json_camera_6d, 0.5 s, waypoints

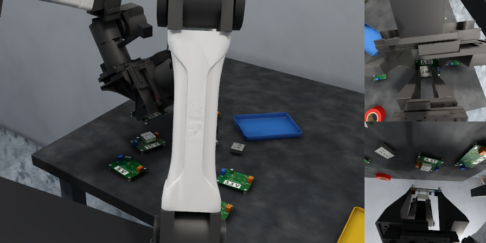R -66 -21 911, -61 28 74, -66 34 -67, 64. L -73 -46 913, 38 92 8, -67 34 -66, 24. Camera 520, 4 -87 -49
{"right": {"position": [-0.066, -0.021, 0.911], "rotation": [0.440, 0.898, 0.026, -0.659, 0.343, -0.669], "gripper": 0.064}, "left": {"position": [-0.073, -0.046, 0.913], "rotation": [0.638, -0.199, -0.744, -0.668, 0.338, -0.663], "gripper": 0.024}}

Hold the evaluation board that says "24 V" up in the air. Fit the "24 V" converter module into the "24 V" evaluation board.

{"right": {"position": [-0.068, -0.024, 0.912], "rotation": [0.433, 0.900, 0.045, -0.657, 0.350, -0.668], "gripper": 0.054}, "left": {"position": [-0.075, -0.042, 0.918], "rotation": [0.651, -0.179, -0.738, -0.662, 0.342, -0.667], "gripper": 0.014}}
